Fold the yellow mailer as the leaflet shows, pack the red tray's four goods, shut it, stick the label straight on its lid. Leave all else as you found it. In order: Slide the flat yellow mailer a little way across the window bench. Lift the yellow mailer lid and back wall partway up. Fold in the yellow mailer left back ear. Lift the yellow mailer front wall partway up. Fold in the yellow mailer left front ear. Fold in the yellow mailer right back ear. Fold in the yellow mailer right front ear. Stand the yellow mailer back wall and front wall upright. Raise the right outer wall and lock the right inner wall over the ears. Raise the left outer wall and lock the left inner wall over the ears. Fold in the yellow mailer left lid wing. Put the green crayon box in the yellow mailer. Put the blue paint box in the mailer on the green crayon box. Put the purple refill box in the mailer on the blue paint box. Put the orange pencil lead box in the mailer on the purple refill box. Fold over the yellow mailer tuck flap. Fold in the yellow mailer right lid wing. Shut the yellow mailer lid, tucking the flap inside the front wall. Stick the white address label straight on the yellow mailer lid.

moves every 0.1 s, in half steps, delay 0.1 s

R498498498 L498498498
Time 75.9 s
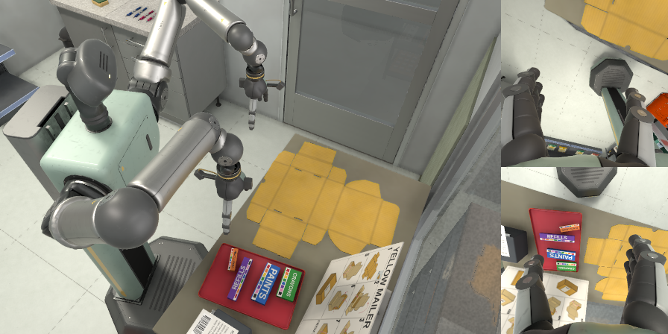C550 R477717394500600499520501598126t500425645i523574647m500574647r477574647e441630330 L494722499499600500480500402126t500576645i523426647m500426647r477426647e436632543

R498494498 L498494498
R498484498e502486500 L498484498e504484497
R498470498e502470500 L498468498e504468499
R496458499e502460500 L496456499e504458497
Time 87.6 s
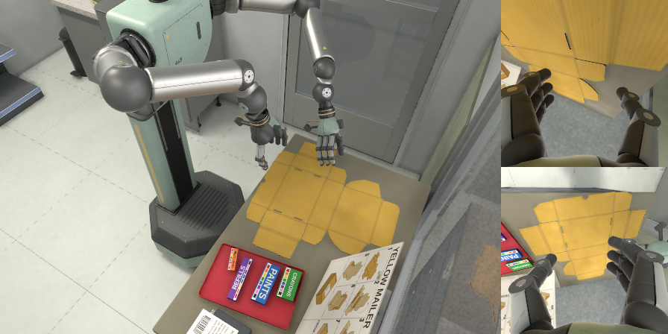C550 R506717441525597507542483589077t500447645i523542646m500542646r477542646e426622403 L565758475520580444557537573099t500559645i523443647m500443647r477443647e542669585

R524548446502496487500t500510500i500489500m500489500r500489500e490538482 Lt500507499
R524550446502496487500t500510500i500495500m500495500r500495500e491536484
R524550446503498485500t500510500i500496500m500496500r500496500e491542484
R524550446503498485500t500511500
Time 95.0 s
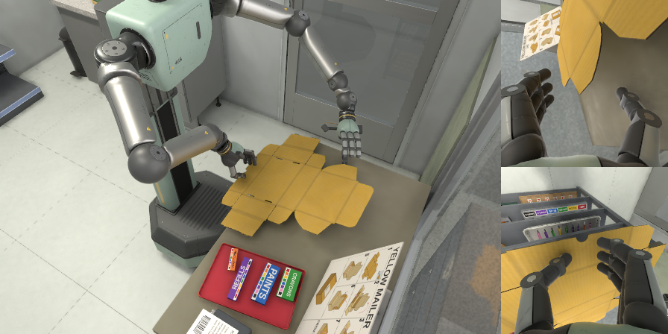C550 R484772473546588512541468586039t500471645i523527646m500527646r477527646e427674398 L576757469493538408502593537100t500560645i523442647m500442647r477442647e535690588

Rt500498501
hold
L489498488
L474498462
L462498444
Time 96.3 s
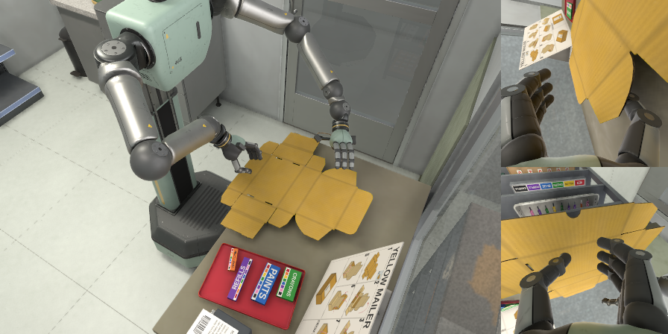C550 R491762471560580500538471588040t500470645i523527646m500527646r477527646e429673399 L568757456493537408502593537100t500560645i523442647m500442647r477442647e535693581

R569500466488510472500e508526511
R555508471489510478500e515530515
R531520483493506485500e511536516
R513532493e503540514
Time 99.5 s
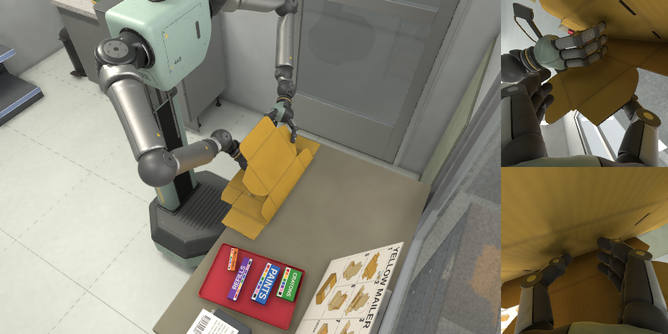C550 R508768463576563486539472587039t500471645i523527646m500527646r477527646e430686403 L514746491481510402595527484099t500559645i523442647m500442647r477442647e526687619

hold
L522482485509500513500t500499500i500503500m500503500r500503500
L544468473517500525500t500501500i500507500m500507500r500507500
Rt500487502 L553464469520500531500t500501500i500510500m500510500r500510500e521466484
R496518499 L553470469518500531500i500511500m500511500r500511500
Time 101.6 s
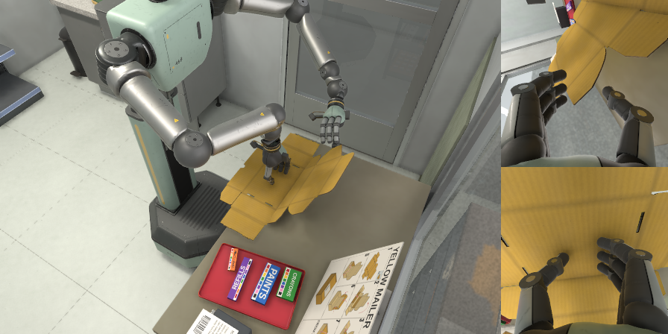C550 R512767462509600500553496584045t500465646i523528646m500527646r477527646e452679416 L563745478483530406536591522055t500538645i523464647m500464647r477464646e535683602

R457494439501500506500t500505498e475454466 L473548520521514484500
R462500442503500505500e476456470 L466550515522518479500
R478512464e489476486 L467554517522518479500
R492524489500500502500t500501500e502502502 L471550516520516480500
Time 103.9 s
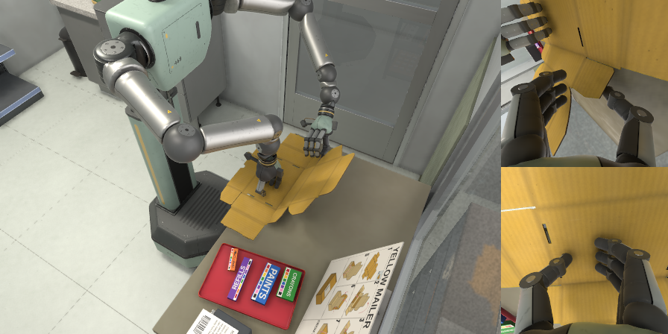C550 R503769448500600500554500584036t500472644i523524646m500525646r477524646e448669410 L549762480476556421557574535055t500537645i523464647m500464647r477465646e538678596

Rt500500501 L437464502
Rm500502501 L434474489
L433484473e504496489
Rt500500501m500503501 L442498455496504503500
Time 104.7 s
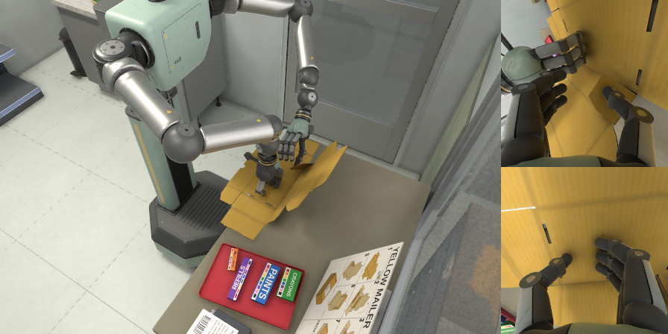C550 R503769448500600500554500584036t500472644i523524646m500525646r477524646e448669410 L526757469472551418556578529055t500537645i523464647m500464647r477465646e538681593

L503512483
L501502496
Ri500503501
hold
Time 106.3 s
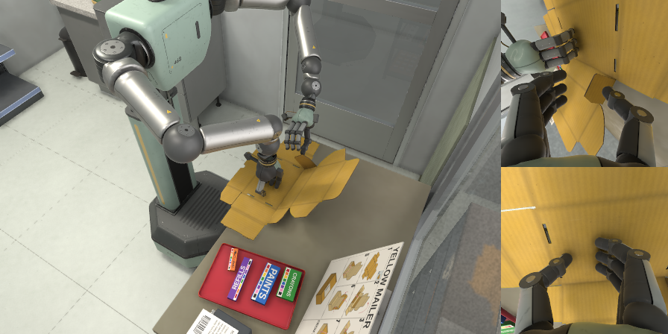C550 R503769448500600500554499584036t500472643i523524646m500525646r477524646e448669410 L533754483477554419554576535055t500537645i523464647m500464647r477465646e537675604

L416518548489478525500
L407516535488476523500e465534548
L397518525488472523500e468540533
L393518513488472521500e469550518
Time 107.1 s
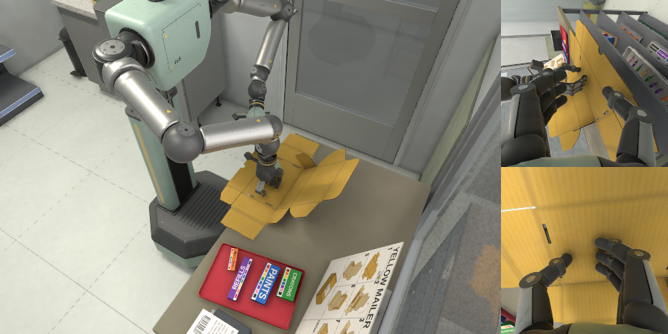C550 R503769448500600500554499584036t500472643i523524646m500525646r477524646e448669410 L490761494497535406512593535055t500537645i523464647m500464647r477465646e522694620

L457552468497490505500
L483548456
L505524456
L517494464
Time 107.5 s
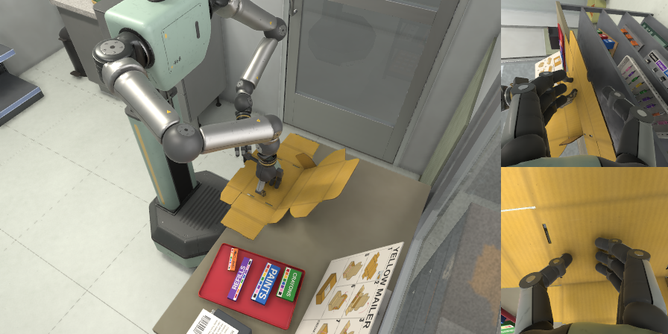C550 R503769448500600501554499584036t500472643i523524646m500525646r477524646e448670410 L482771487502533406507594533055t500537645i523464647m500464647r477465646e516710611

L514470479
L508454490
L511448494e519474504
L516446489t500498500
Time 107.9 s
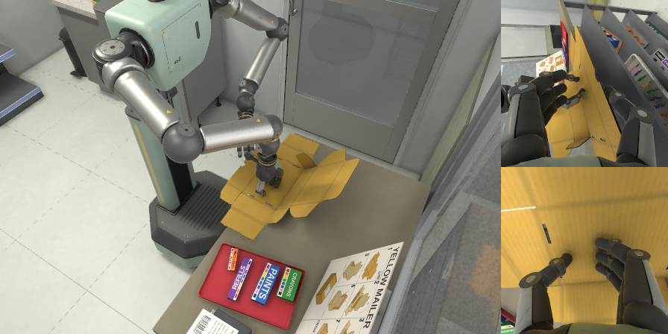C550 R503769448501600500554499584036t500472643i523524646m500525646r477524646e448669410 L485765483502533406507594533057t500540645i523464647m500464647r477465646e518709609

L523450483
L531456480t500494500
L536462474t500493500
L541470471t500492500
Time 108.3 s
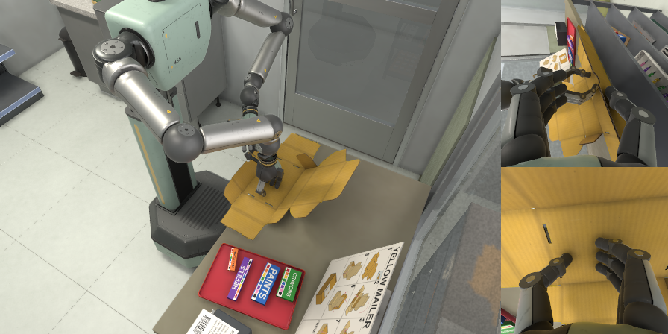C550 R503769449501600501554499584036t500472643i523525646m500525646r477524646e448670410 L490755479502534406507594534060t500542645i523464647m500464647r477465646e522703609

L545482469t500491499
L545488469t500490499e520482480
L528492478
L514498489t500493499
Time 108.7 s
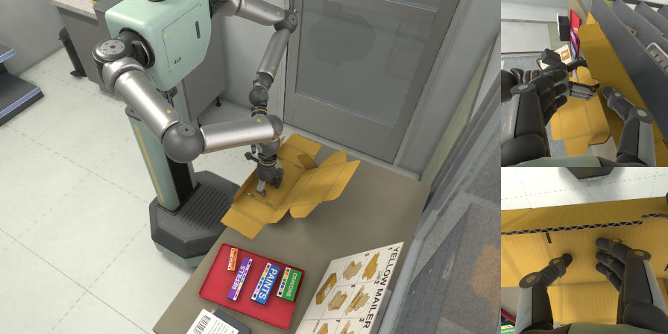C550 R504769449501600501554499584036t500472643i523525646m500525646r477525646e448669410 L499752474502534406507594534054t500537645i523464647m500464647r477465646e526699606

hold
Lt500497500
L496502503t500499500
L473514528500504500500t500500501
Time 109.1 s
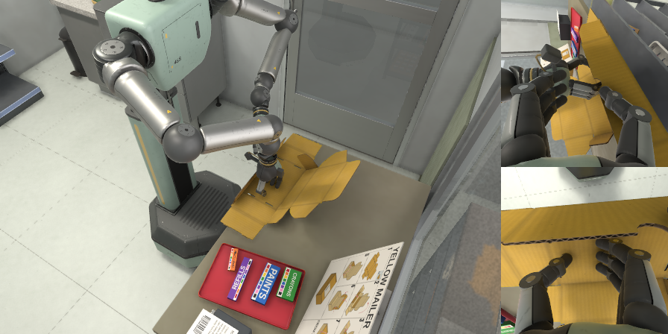C550 R504769449501600501554499584036t500472643i523525646m500525646r477525646e448669410 L499752473502533406507594533051t500533644i523464647m500464647r477465646e526699606

L453530552500506500500t500501501
L462542563502508498500t500503501
L483544557505512497500t500504500
L507532545514520497500t500504500
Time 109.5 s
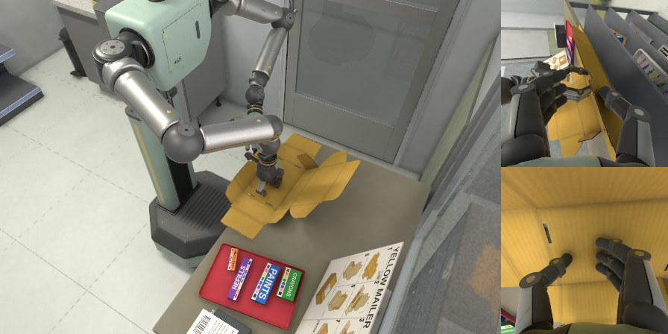C550 R504769449501600501554499584036t500472643i523525646m500526646r477525646e448669410 L492758484497535406509593534051t500533645i523464647m500464647r477465646e523700612

L522518536520528498500
L527510533520530498500e530434508
L529508533522530498500e527440503
L529508533522530498500e522450498
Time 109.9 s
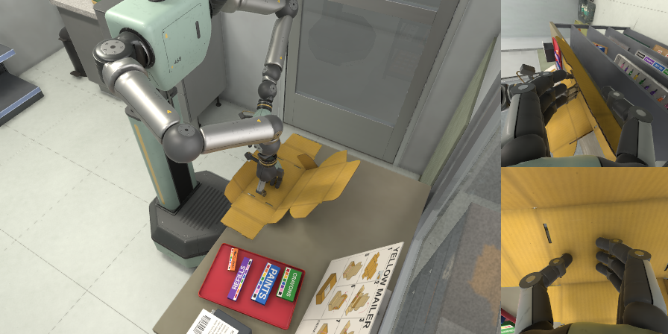C550 R504769449501600501554499584036t500472643i523525646m500526646r477525646e448669410 L496763493480547414519588543054t500536645i523464647m500464647r477465646e526689617

L529508533522532498500
L529508533522532498500
L531504531522530498500
L537494523516522499500
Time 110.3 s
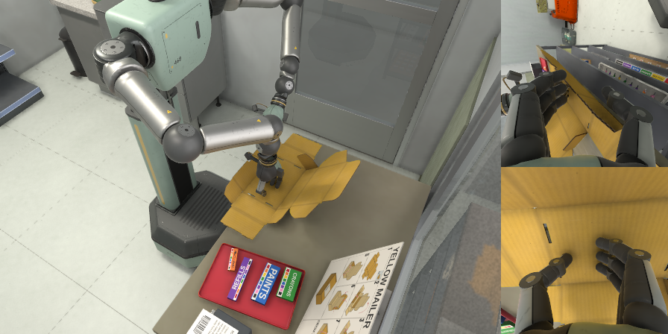C550 R504769449501600501554499584036t500472643i523525646m500526646r477525646e448669410 L503765501463560429531580551054t500537645i523464647m500464647r477465646e531679616

L545482511510514498500
L543468491
L538460468502502500500
L529462451
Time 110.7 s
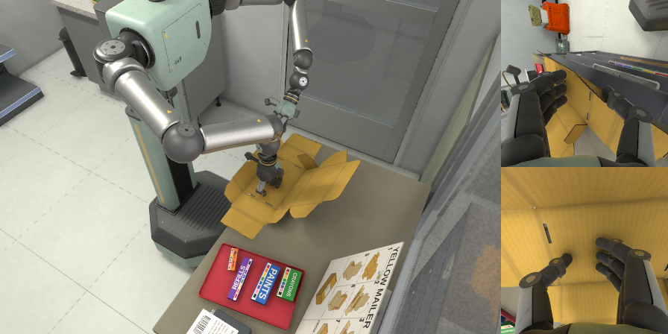C550 R504769449501600501554499584036t500472643i523525646m500526646r477525646e448669410 L512760502457564436536577553055t500537645i523464647m500464647r477465646e534673613

L518468437e521490451
L503480432e521500441
L486494431498500500500e515510444
L469508439491500506500e507526454
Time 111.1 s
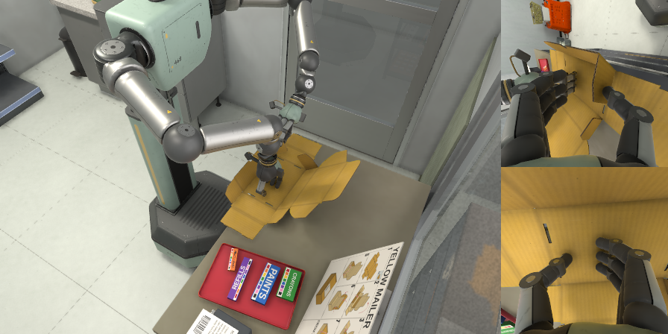C550 R504769449501600501554499584036t500472643i523525646m500526646r477525646e448669410 L515755489457564437536577553056t500538645i523464647m500464647r477465646e538672603

L459518449485500509500
L453526469484500509500
L456528484485498509500
L473518495491498506500t500499500
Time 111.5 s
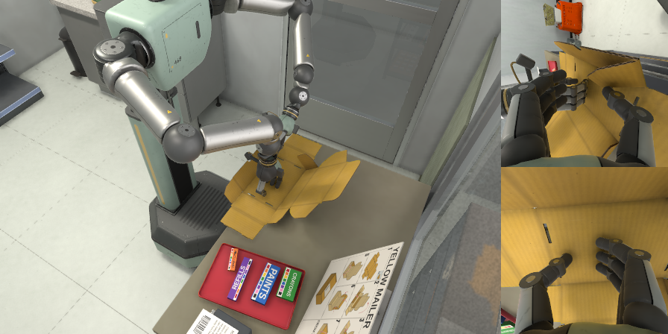C550 R504769449501600501554499584036t500472643i523525646m500526646r477525646e448669410 L506759479453555431531584545055t500538645i523464647m500464647r477465646e538679596

L492506500
hold
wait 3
L498500498
L496500499
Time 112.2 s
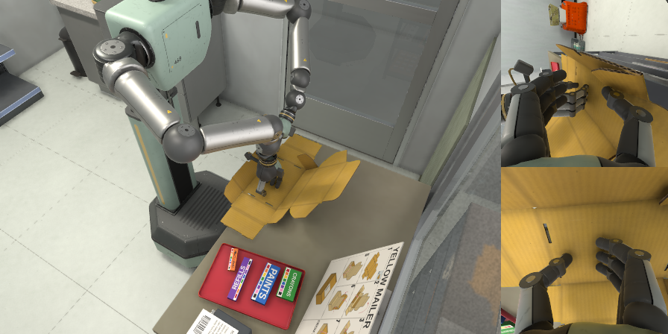C550 R504769449501600501554499584036t500472643i523525646m500526646r477525646e448669410 L504760479453552429529585543054t500537645i523464647m500464647r477465646e537682596

hold
Lt500501500
hold
hold
L532478516511502494500t500496500i500504500m500504500r500503500
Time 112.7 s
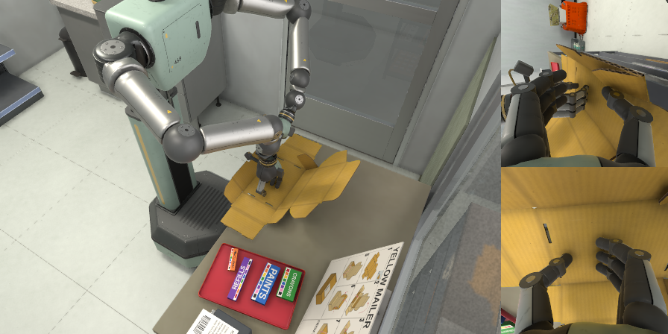C550 R504769449501600501554499584036t500472643i523525646m500526646r477525646e448669410 L503760479453552429529585543055t500537645i523464647m500464647r477465646e537683596

L564460536520502486500t500495500i500505500m500505500r500505500
L568464552520500486500t500495500i500505500m500505500
L556478554516500491500t500495500i500505500m500505500r500505500
L537484519520500488500t500496499i500502500m500502500r500502500e510460490
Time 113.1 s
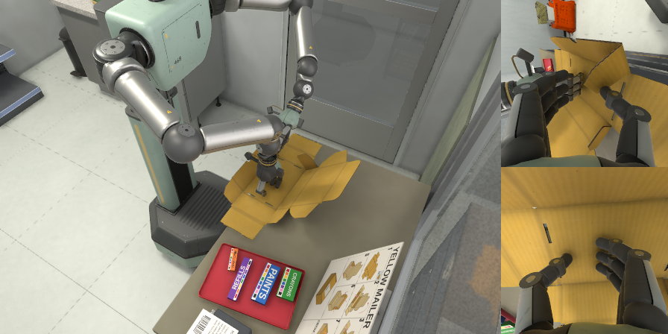C550 R504769449501600501554499584036t500472643i523526646m500526646r477525646e448669410 L514755486457563435536578552047t500533645i523468647m500468647r477468646e538673601

R494514501502500500500 L524486479527500482500t500486497i500507499m500507499r500507499e521458443
R491486496505502497500 L517490454531500480500t500499500i500501500m500501500r500502500e523462412
R487456488507502493500 L512494449531500480500e517464403
R487444476511502485500i500502500r500502500 L503498454530500478500e513462391
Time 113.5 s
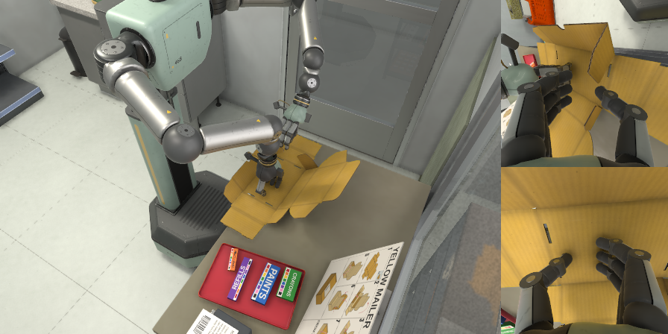C550 R503769448501600502555498584038t500471644i523526646m500527646r477526647e447669409 L521753486465578448544563565034t500525644i523473646m500473646r477473646e541665592

R480456469517500482500i500501500m500501500 L497510464530500478500
R476474460520498478500 L490520469530500478500
R477486458522498475500 L485532475533500479500
R477490456521498473500 L485536476531500480500
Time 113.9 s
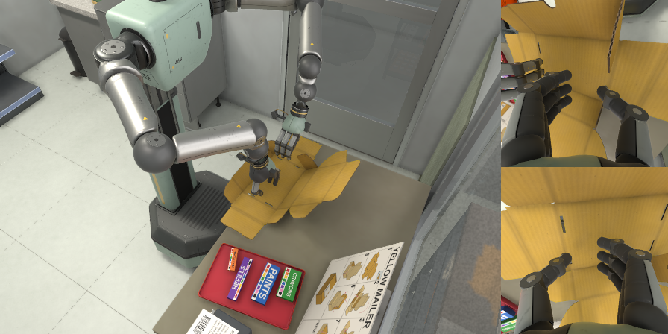C550 R500759442514598513553481582040t500470645i523528647m500528647r477528647e429666398 L522755477479592468552538576040t500529645i523472647m500472647r477473646e542659569

R477490456521498473500 L485538478529500480500
R477492456521496473500 L486540482527500480500
R481492457521496473500 L487538484523500483500
R489494453519496472500 L490538492518498488500
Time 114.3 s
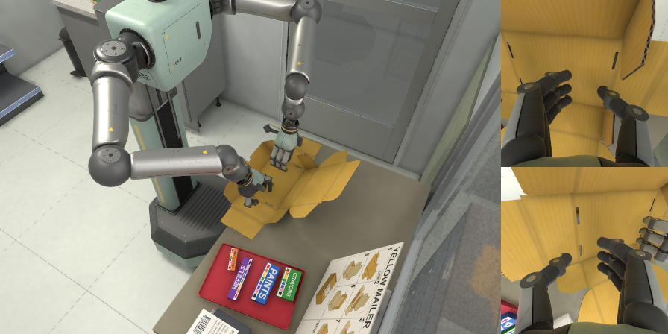C550 R496757433532590529546458578040t500470645i523528647m500528647r477528647e405668391 L520763472493599489556513582040t500529645i523472647m500472647r477473646e537658546

R498500451516496470500 L495536497511498492500
R512504449512496469500 L498538500
R523508444510494467500 L498536502
R531512439508492468500 L499534504
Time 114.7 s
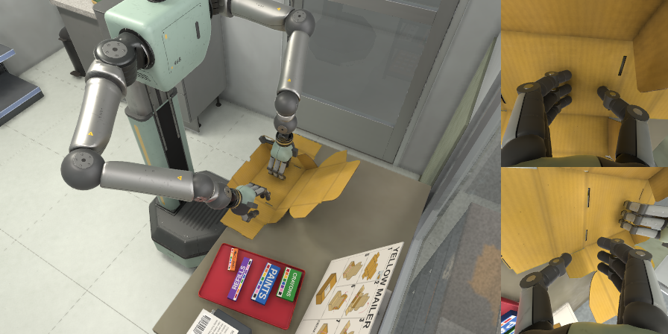C550 R496757422550576541532440573040t500471645i523528647m500528647r477528647e390670391 L518770471500600499556500583040t500530644i523472646m500472647r477473646e531662535

R533516440506494470500 L501534504
R523510465504498481500 Lt500496500i500502500m500502500r500502500
R510504490 Lt500491499i500504500m500505500r500504500
R502498500500500500500 Lt500485497i500507499m500507499r500507499
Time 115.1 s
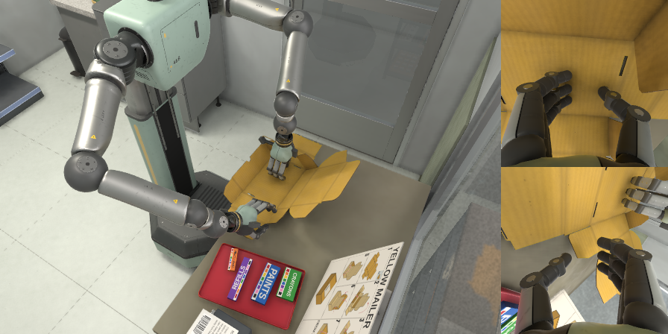C550 R501759410563562548515431571040t500471645i523528647m500528647r477528647e391675392 L518770471500600500556500583040t500531644i523473646m500473646r477473646e530662534

Lt500484497i500507499m500508499r500508499
hold
Lt500489498i500504500m500504500r500503500
R502500502 L499532506t500495500i500501501m500501501r500499501
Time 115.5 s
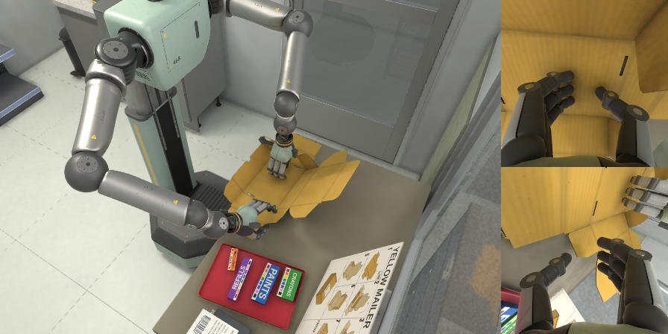C550 R501759410563562548514431571040t500471645i523528647m500528647r477528647e391675392 L518771470500600499556500583030t500524642i523477645m500477645r477479645e531663534

Lt500500501i500499501m500498501r500497501
R505502503 Lt500502502i500498502m500497502r500496502
R504502501 Lt500504503i500497502r500495502
Lt500505503m500496502
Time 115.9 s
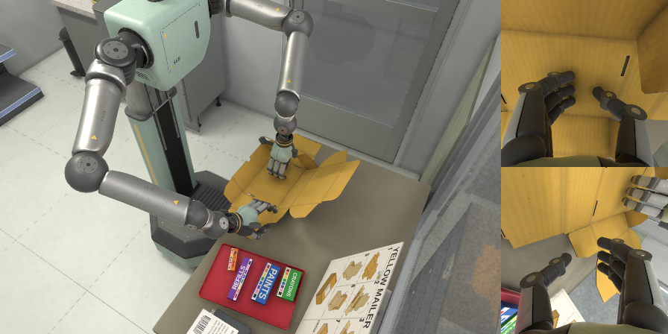C550 R502759410563562548514431571040t500471645i523528647m500528647r477528647e391675392 L518771470500600498556501583026t500522642i523477644m500477645r477479645e531663534

Li500496502r500494502
Lt500506503
R513508502 Lt500507503
R531524502 Lm500495502
R542526516e544514503
